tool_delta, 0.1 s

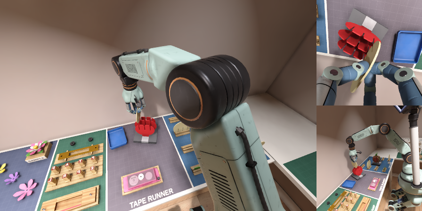R -110 455 455, 5 100 4, -100 5 7, 0, tips 0 -9 146, 5 5 145, -6 5 145. Base. Camera 689, 0 68 74, 100 0 0

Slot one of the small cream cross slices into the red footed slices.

R500500511500500500499t500513492i487490490m513491491
